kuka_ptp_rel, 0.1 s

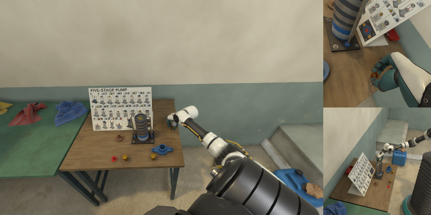R joints 5 43 79 49 -51 -11, 457 -514 60, 1 0 -100, 100 2 1, 13, tips 15 32 124, 24 61 126, 7 60 125, -10 40 61, -21 40 55. Torso joints 444. Base. Head -42 41. Camera 54 -63 756, 57 -50 -65, -67 -75 0

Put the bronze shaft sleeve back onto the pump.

PTP_REL {A1 1.24, A2 0.60, A3 2.42, A4 0.29, A5 -3.10, A6 0.73}
GRIP(0.1)
SET_little({little_x -0.5, little_y -0.2, little_z -1.4})
